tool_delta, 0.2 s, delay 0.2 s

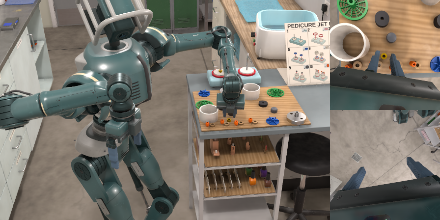R -137 749 979, 0 100 0, 46 0 89, 110. L 233 997 1542, 5 91 42, 99 1 -13, 28. Base. Camera 1040, -2 53 85, 100 4 0

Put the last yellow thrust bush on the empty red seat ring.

L493499517 B500500500
